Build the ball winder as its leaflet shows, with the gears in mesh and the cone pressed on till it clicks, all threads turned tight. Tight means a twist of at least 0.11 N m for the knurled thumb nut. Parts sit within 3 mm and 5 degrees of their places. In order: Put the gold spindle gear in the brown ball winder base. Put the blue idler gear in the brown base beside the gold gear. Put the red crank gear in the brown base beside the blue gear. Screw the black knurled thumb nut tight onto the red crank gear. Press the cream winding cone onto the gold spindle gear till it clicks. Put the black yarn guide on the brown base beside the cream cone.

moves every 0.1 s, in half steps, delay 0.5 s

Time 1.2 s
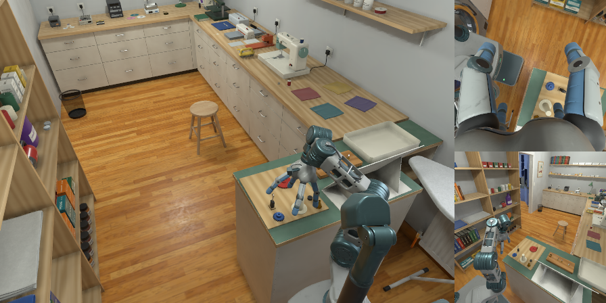C539 R556721451470593478509526596160t500407658i593500658m500593658r407500658e611690420

hold
B500500502
B500500506
B500500513
B500500521
B500500527
B500500533
B500500538
R498500500 B501500544
B501500549
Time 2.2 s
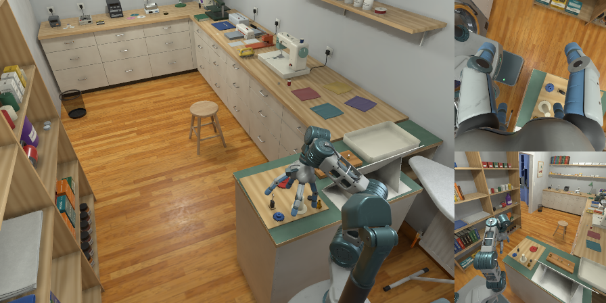C539 R554721450471593477506526596160t500407658i593500658m500593658r407500658e610690420

B500500554
R500500498 B500500559
B500500564
B500500567
B501500571
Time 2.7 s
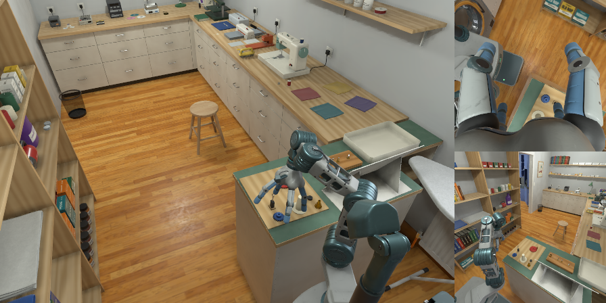C539 R542721442475593473492526596160t500407658i593500658m500593658r407500658e602690421

B501500574
B500500577
B500500579
B501500581
B501500583
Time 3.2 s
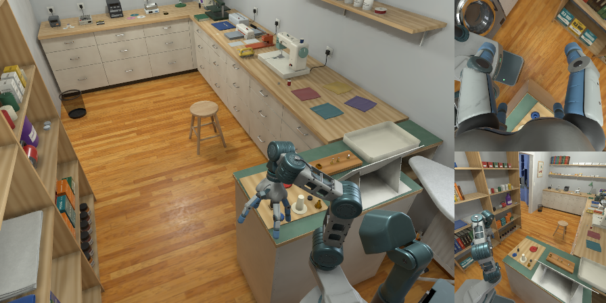C539 R526721425482593468470526592160t500407658i593500658m500593658r407500658e590690419

B500500583
B500500583
B501500583
R500500500 B501500583
B500500581
